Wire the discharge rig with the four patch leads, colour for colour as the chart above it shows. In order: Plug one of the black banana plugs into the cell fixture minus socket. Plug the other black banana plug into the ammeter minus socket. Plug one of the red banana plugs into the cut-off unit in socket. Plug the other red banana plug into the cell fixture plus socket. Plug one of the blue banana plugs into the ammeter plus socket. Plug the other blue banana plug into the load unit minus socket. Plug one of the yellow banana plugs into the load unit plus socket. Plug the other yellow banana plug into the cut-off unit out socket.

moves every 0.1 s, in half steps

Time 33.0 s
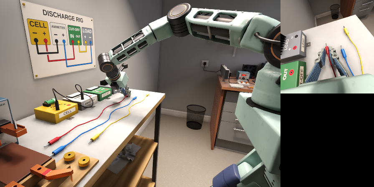C516 R483567472528571565592500461012e540475414

hold
hold
hold
hold
hold
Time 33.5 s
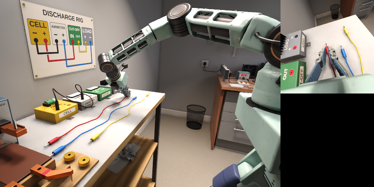C516 R483567472527571565592500461011e540475414

R499484498
R499466498
R495444493495508510500
R490428489491518522500
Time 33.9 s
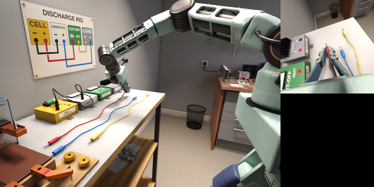C516 R483560471527572564591503459011e542470414

R483420483486526532500
R479424478482530540500
R475436477482534545500
R471450478482534545500
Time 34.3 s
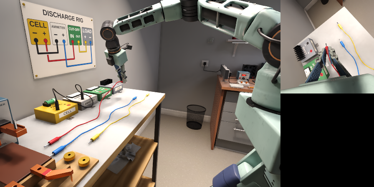C516 R477542466514587547573523436011e550461415

R469460477482532545500
R469468477481532543500
R467476480483532542500
R464482483484534544500
